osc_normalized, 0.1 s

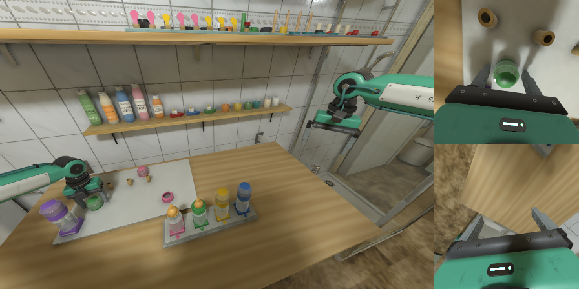R 581 -362 1168, 0 0 -100, 47 88 0, 110. L 524 555 891, -1 0 -100, 41 -91 -1, 71. Base. Camera 144 3 1459, 83 2 -55, 3 -100 0

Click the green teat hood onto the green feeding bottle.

[0.000, 0.000, 0.000, 0.000, 0.000, 0.000, -1.00, -0.001, -0.003, -0.005, 0.000, -0.010, 0.000, 0.23, 0.000, 0.000, 0.000]
